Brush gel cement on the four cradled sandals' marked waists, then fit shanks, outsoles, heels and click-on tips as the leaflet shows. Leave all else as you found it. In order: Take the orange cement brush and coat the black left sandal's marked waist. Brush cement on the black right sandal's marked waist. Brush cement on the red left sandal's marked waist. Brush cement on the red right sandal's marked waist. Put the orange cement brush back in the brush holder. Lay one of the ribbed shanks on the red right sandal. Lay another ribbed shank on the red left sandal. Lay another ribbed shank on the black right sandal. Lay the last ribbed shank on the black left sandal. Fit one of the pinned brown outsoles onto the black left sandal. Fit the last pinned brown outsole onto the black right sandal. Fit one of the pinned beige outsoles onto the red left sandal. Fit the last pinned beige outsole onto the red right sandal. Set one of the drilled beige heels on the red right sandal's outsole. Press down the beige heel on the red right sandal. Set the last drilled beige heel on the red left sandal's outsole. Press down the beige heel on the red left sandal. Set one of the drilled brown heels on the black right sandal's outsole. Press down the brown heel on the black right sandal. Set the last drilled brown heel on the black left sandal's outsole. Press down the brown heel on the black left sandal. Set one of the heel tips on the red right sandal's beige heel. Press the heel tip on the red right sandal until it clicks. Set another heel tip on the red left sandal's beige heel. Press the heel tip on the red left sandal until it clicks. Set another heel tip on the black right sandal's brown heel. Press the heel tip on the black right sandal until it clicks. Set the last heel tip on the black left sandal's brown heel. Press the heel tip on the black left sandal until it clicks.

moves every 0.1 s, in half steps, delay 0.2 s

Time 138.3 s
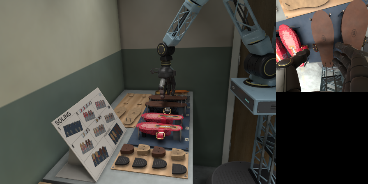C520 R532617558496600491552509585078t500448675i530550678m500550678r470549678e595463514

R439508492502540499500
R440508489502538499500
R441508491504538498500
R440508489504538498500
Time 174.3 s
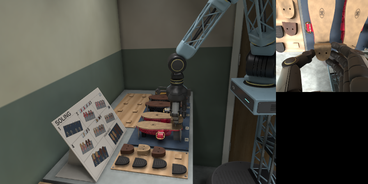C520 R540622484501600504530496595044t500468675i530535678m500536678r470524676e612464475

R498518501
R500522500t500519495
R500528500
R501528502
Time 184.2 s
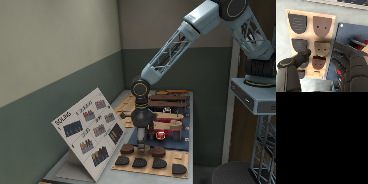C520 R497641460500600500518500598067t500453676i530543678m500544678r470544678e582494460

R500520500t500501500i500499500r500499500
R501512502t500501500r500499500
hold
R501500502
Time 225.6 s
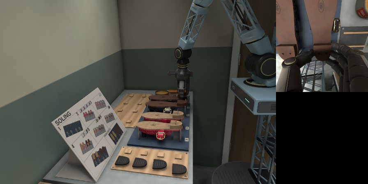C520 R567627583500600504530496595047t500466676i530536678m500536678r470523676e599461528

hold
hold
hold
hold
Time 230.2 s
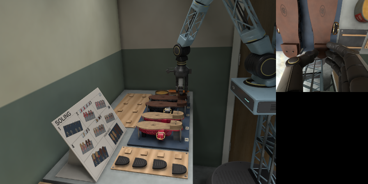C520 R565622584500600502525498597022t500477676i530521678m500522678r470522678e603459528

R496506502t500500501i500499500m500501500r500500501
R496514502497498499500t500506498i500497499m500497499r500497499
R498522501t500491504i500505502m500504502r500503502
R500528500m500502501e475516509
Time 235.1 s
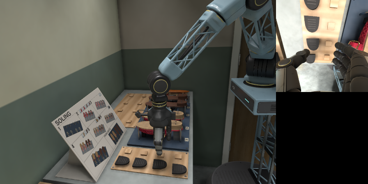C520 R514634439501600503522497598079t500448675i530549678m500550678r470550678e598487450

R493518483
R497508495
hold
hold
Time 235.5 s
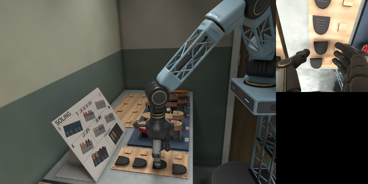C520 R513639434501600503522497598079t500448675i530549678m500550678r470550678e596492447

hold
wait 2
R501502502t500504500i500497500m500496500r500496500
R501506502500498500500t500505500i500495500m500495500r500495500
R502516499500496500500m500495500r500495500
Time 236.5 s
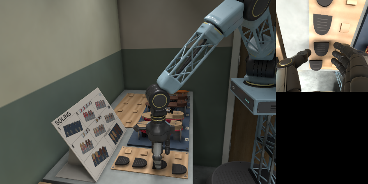C520 R513644434500600502519498598067t500453675i530543678m500543678r470543678e594494446

R502524499t500509499i500495499m500496499r500496499
R500512500t500500501i500499500m500500501r500499500
Rt500506500i500496500m500496500r500496500
Rt500498501i500501501m500500501r500501501
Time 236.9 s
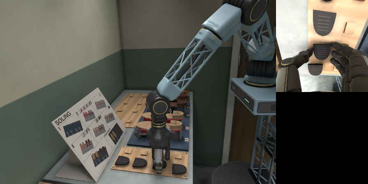C520 R513649434500600502518498598058t500459675i530539678m500540677r470540677e592497446

Ri500501500
Rt500497500m500501500
Rt500503500i500496500m500496500r500496500
Rt500505500i500492500m500492500r500492500
Rt500509500i500489500m500489500r500489500
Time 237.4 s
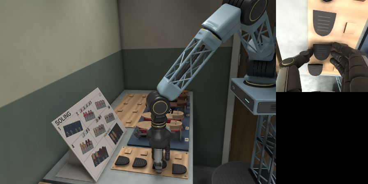C520 R513649434500600502518498598058t500459676i530540678m500540678r470540678e592497446

Rt500501500i500499500m500495500r500494500
Ri500499500m500499500r500499500
Rt500508498i500496499m500496499r500498499
Rt500516496i500491498m500492498r500495498
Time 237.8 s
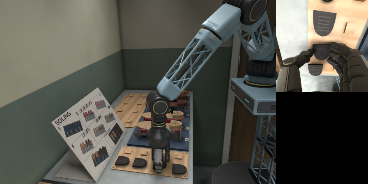C520 R513649434500600502518498598051t500460676i530535679m500534679r470531678e592497446

Rt500521494i500489497m500489497r500491497
Ri500489497m500488497r500493498
Rt500518495i500487497m500486496r500494499
Rt500517496
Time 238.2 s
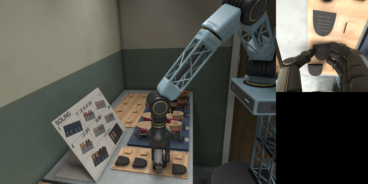C520 R513649434500600502518498598046t500465675i530534678m500534679r470524676e592497446

hold
R500496500m500486497
R500490500
R501474502
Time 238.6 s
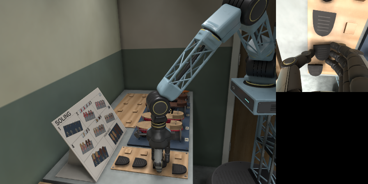C520 R513649434500600502518498598045t500465675i530533678m500534678r470523676e592497446

R504456507
R511440517
R524430532e539446522
R535428549
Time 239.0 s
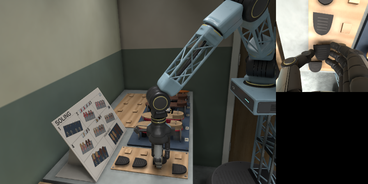C520 R514641435500600502518498598045t500465675i530533678m500534678r470523676e596492448

R546432564502502499500
R551440575502504499500
R554444580
R558448583501502497500
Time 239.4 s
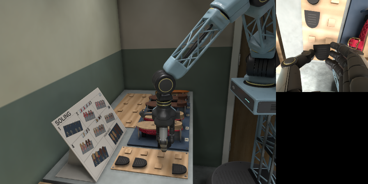C520 R522628447500600502519498598045t500465675i530533678m500534678r470523676e605478456

R557456585501504497500
R560468586
R562480590502504499500
R561492588
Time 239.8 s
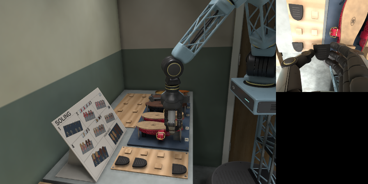C520 R534619464500600502522498598045t500465675i530533678m500534678r470523676e614467467

R555504582501504497500
R544514565
R530520543
R517518523
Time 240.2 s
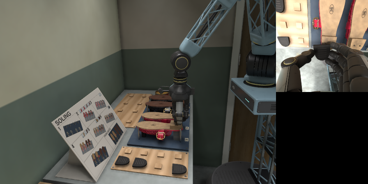C520 R545619480501600502524498597045t500465675i530533678m500534678r470523676e618461477

R506512508
R502506504
hold
hold
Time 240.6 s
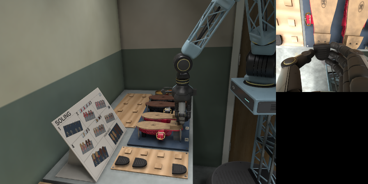C520 R547622483501600502524497597045t500465675i530533678m500534678r470523676e616461477

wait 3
R498500501
R496500500500502500500
R488502502500504500500
R480504504502506499500
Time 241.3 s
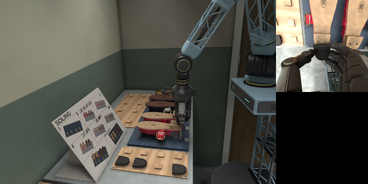C520 R547622483501600502524497597045t500465675i530533678m500534678r470523676e616461477

R473508505502508499500
R471508504501508497500
R475510504502508499500
R481512503502506499500
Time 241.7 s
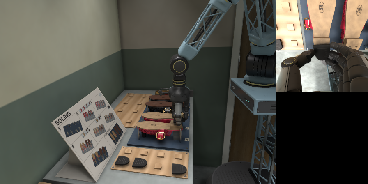C520 R542623484503600503529496596045t500465675i530533678m500534678r470523676e612464475

R491512500
R496512500
R498510501
R500508500
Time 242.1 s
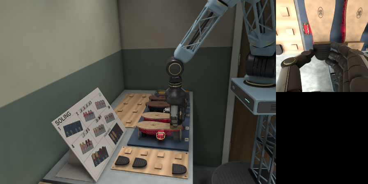C520 R539626484503600504531495595047t500464675i530534678m500535679r470523676e609466473

R500506500
hold
hold
Rt500509498i500493498m500492498r500499499
Rt500501500i500499500m500499500r500499500
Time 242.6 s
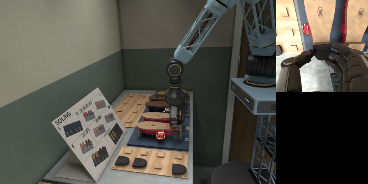C520 R539626484503600504531495595048t500464675i530534678m500535679r470523676e608467473

Rt500499500i500501500m500501500r500501500
hold
Rt500499500i500501500m500501500r500502500
Rm500501500r500502500
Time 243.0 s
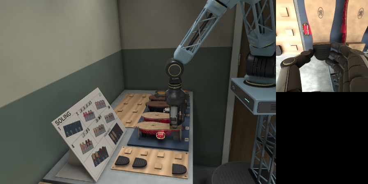C520 R539627484503600504531495595051t500462676i530536678m500536679r470523676e608467472

Rt500495500i500505500m500505500r500506501
Rt500493500i500506500m500506500r500512502
Rt500493500i500505500m500504500r500514502
Rt500497500i500501500m500501499r500511501
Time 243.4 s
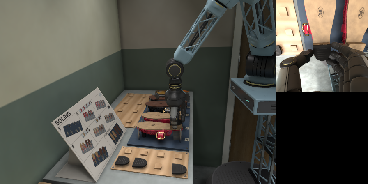C520 R539627484503600504531495595058t500458676i530540678m500540679r470529677e608467472

Rt500501500
Rr500503500
hold
Rr500501500
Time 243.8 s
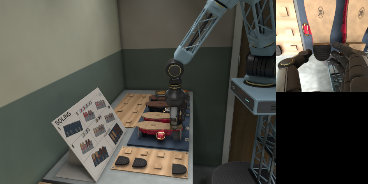C520 R539627484503600504531495595061t500457676i530541678m500541678r470540678e608467472

R501498502
R501496502
R500490500
R500482500
R500476500
R501474502
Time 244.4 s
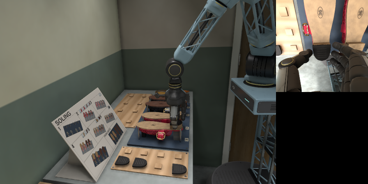C520 R539626484503600504531495595061t500457676i530541678m500541678r470540678e609466473

R500480500
R500488500
hold
R500498500
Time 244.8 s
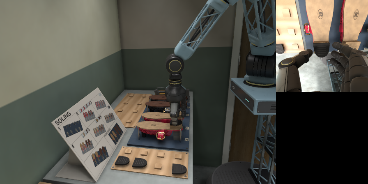C520 R539621484503600504531495595061t500457676i530541678m500541678r470540678e612464474

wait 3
Rt500503500i500496500m500497500r500497500
Rt500507500i500493500m500493500r500493500
R498500501t500510500i500490500m500490500r500490500
R496500502498498501500t500512500i500488500m500489500r500488500
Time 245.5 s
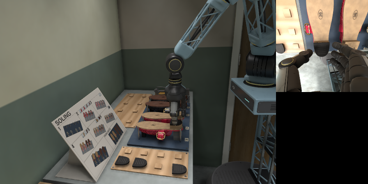C520 R539621484503600504531495595057t500459676i530538678m500539678r470538678e612464474

R496500502498496501500t500512500i500488500m500488500r500488500
R496500502496496502500t500512500i500488500m500488500r500488500
R495500503496496502500t500506500i500494500m500494500r500495500
R495500503496496502500t500505500i500495500m500496500r500495500
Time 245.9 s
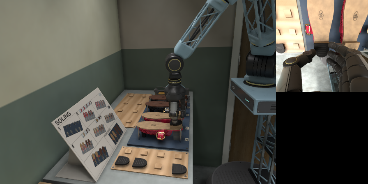C520 R539621484502600503529497596030t500472676i530525678m500525678r470524678e612464475

R495500503499494503500t500502499i500498499r500499500
R495500503499494503500t500511496i500493497m500494498r500494498
R495500503496494502500t500502500i500499500m500498500r500499500
R495502503496494502500t500505498i500497499m500498499r500497499
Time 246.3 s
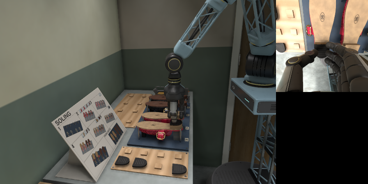C520 R537621485501600502526498597020t500477675i530519677m500521678r470520678e611463477

R496506502t500510497i500494499m500495499r500494499
R498512501t500498501i500501500m500501500r500501500
R498522501t500503500i500499500m500498500r500498500
R499526503t500493503i500505501m500503501r500504501
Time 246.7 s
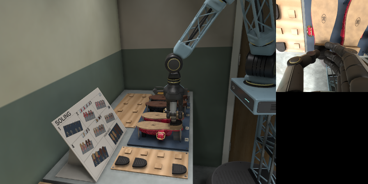C520 R537622485500600500523500597009t500485673i530515676m500517677r470516677e610464478

R500528500m500502502
R500536500t500494503i500503501m500503502r500504502
Rt500493504r500505503
Rt500497502m500503502r500504502
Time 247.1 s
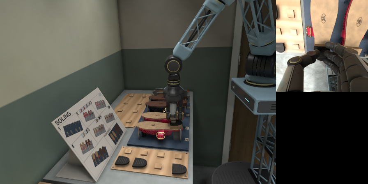C520 R537624485500600499523501597011t500482673i530519677m500517676r470516676e608464478

Rt500501500i500498499m500501501r500502501
Rt500504500i500496499m500499501r500500501
Rt500504500r500499501
Rt500501501i500501500m500501502r500502502
R500530500t500487503i500514502m500514503r500514503
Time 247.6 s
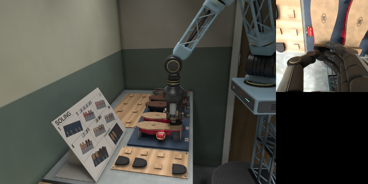C520 R537624485500600499523501597011t500483673i530517677m500518676r470516676e608464478

R500522500t500471503i500528502m500527503r500523503
R500508500t500465503i500529501m500529503r500532503
R501492493t500461503i500521499m500535502r500535502
R500476482t500469500i500511499m500528500r500529500
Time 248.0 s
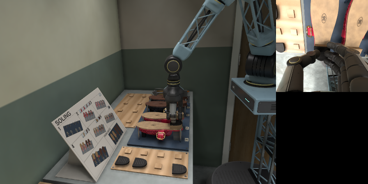C520 R536623485500600499524500597025t500477673i530534679m500525676r470523676e608464478

R498464458t500490499m500510499r500509499
R495470430501498502500t500499500m500499500r500499500
R492488404t500505500
R491502389502498499500t500504501
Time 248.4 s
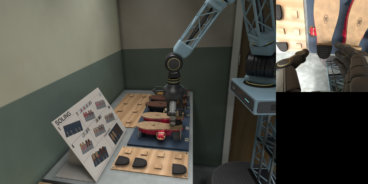C520 R536619480500600500523500597088t500444675i530549678m500555677r470554678e613463476

R492518387502498499500m500498500e503532433
R492532387502496499500e496540429
R493546390m500499500e490546430
R493554397500498500500e485550433
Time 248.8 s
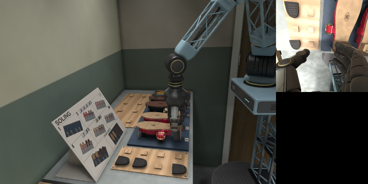C520 R534620458500600502522498598079t500448676i530549678m500551678r470550678e614469463

R492560400498498501500
R493560402500496500500
R493556415
R495546435
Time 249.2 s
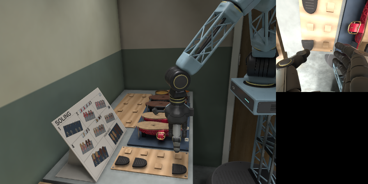C520 R533631437501600502520498598079t500448676i530549678m500550678r470550678e611480450

R497532461
R499516480
R499506494
R499502498
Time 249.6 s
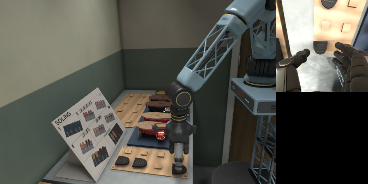C520 R532639425501600503519497598078t500448676i530549678m500550678r470550678e609487443

hold
hold
hold
hold
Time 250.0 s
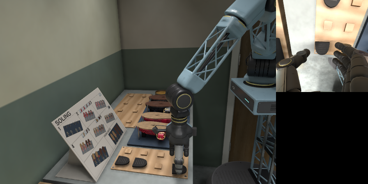C520 R532640424501600502519498598078t500448676i530549678m500550678r470550678e609487443

R501502502t500503500i500496500m500496500r500496500
R501506502501498502500t500505500i500495500m500495500r500495500
R501516502i500495500m500495500r500495500
R503526501500500500500t500505500i500495500m500495500r500495500
R504534503t500505500i500495500m500495500r500495500
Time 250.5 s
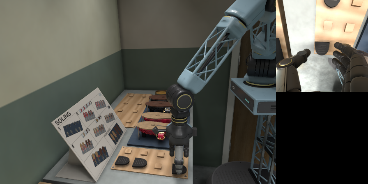C520 R532641424500600503518497598071t500451676i530545678m500546678r470546678e608487443

R502536504t500501500i500499500m500500501r500499500
R503530501t500506499i500497500m500497500r500497500
R502522499t500501500i500499500m500499500r500499500
R500510500t500504500i500498500m500497500r500498500
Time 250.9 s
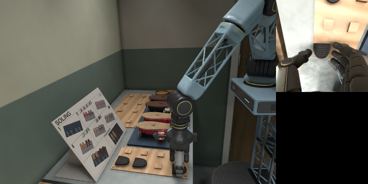C520 R533648425500600503519497598065t500455676i530542678m500543678r470543678e605491441

R500504500t500511498i500494499m500494499r500494499
Rt500501500i500499500m500499500r500499500
hold
Rt500495500i500502500
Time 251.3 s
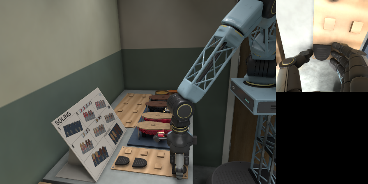C520 R533649424500600502519497598054t500462675i530538678m500539678r470539678e605492440

Rt500499500i500500501m500496500r500496500
Ri500500501m500492500r500492500
Rt500500501i500499500m500489500r500489500
Rt500508499i500495499m500498499r500498499
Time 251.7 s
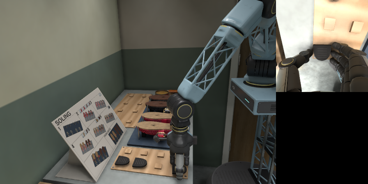C520 R533649424500600503519497598055t500458675i530540678m500537678r470537678e605492440

Rt500515497i500491498m500496498r500497498
R500500500t500521495i500489498m500493498r500496498
Rt500517496m500490498
Rt500517496i500488498m500486497r500494499
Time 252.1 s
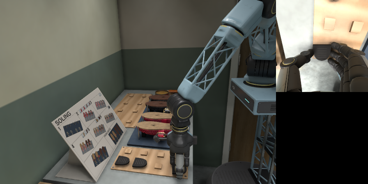C520 R533649424500600503519497598048t500464675i530536678m500536678r470531676e605492440

Ri500487498m500484497r500495500
Ri500486498r500496500
R500494500m500484497r500497500
R500484500
